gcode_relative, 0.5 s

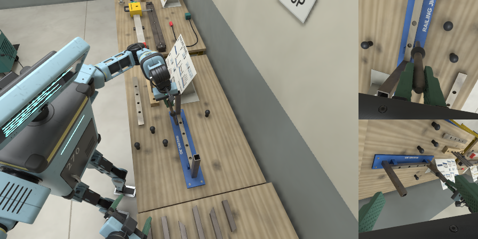R 410 -191 381, -3 76 -65, -85 33 42, 110. L 404 333 295, 16 6 -99, -90 -41 -17, 16. Base. Camera 578 -290 1088, -11 56 -82, 98 20 0

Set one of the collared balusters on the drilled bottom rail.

T2 G91 G1 X62.0 Y-92.3 Z-8.3 A1.2 B-1.7 C-0.3 S0.9
